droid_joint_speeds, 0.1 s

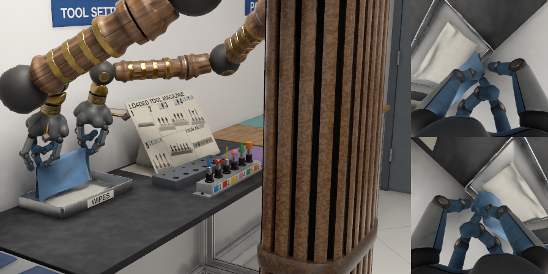R joints 37 59 -90 88 44 -78 -36, 788 -135 140, 31 0 -95, 0 100 0, 0, tips 0 -39 179, 14 0 179, 0 -26 113, -6 0 176. L joints 29 60 -90 85 45 -78 -31, 788 64 141, 31 0 -95, 1 100 0, 0, tips 0 40 179, 9 0 177, 0 26 113, -11 0 178. Torso joints 545. Base. Camera -569 1227 648, 52 -82 -24, -84 -54 0

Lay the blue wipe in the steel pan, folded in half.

[0.00, 0.00, 0.00, 0.00, 0.00, 0.00, 0.00, 1.00, 0.000, 0.000, 0.000, 0.000, 0.000, 0.000, 0.000, 0.000, 0.000, 0.000, 0.000, 0.000, 0.00, 0.00, 0.00, 0.00, 0.00, 0.00, 0.00, 1.00, 0.000, 0.000, 0.000, 0.000, 0.000, 0.000, 0.000, 0.000, 0.000, 0.000, 0.000, 0.000, 0.000, 0.000, 0.000, 0.00]
